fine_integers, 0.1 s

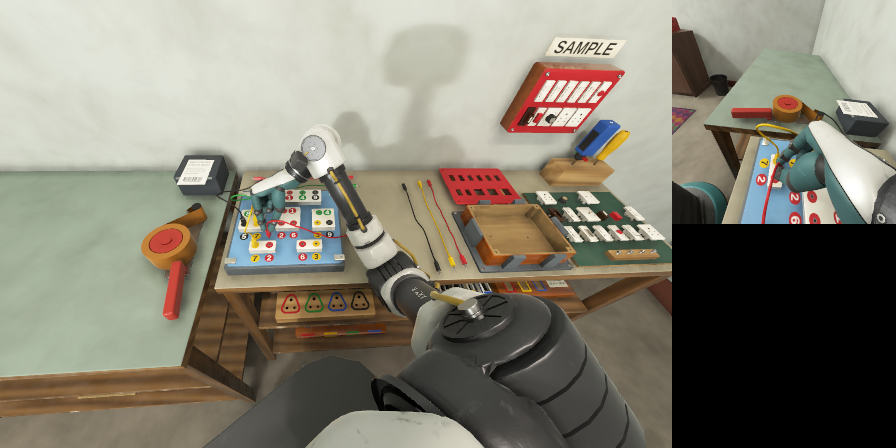R 474 -175 118, -32 37 -87, 75 66 0, 0, tips 15 38 125, 17 54 126, 7 44 66, -10 42 59, -22 40 53. Base. Head -38 46. Camera 96 -53 578, 48 -42 -77, -61 -79 5
47426,-17526,11791,-10934,-24282,-2866,0,1464,3760,12492,1717,5363,12619,652,4417,6579,-963,4153,5867,-2156,4046,5296,0,0,0,-6623,8060

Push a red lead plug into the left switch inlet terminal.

47223,-17021,11228,-10942,-24287,-2859,0,1582,4629,12200,1737,4512,12310,650,4417,6570,-968,4163,5861,-2129,4049,5281,23,2,4,-6621,8060
